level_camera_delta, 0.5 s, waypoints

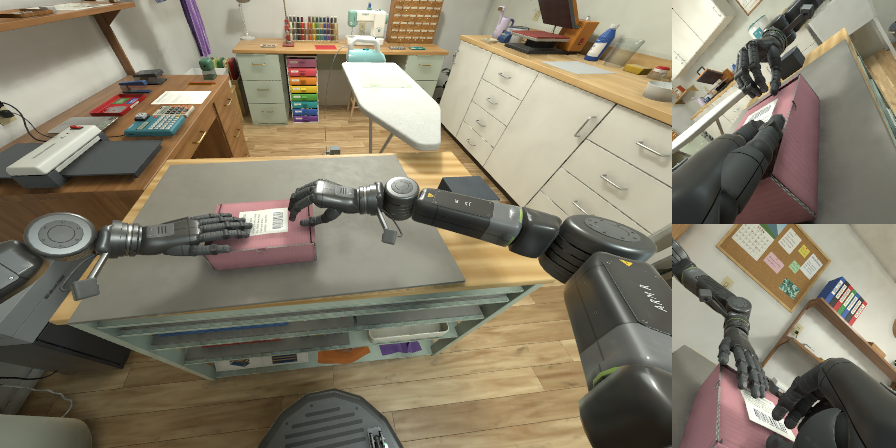R -71 368 347, -72 70 3, -70 -72 3, 13, tips 15 34 123, 21 62 126, 4 62 125, -12 63 122, -27 65 109. L -263 433 283, 29 94 16, -83 33 -44, 27, tips 55 -104 75, 26 -140 100, 3 -152 104, -19 -143 100, -40 -123 85. Base. Head -9 39. Camera 467, 2 74 67, 100 -3 0

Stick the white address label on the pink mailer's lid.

R499502500500500500504t500496502i500499500m500500500r500500500 L571503511498501502499t500500500i500497498m503505505r502501500l500500500 B500500500
